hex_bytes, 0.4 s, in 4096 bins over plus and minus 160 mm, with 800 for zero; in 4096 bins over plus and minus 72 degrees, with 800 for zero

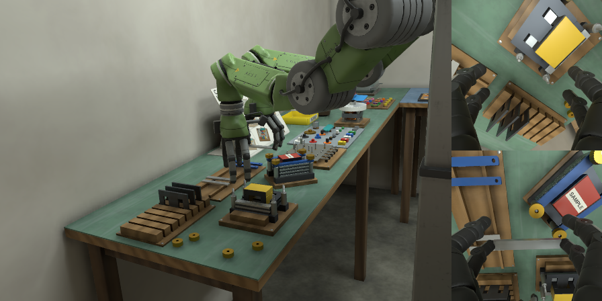R 88 337 1204, 1 100 0, 86 0 -50, 91, tips 18 -54 147, 18 54 147, -18 54 147, -18 -53 147. L 4 343 989, 1 100 0, 14 0 -99, 105, tips 18 61 147, 18 -60 147, -18 -61 147, -18 61 147. Base. Camera 464, -2 28 96, 100 7 0

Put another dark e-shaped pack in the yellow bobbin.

4DAA028328008008004668008008008008008008007EE7F780080080048B8C07E78007FECFA29D800800800800800800800800800800800800800800800
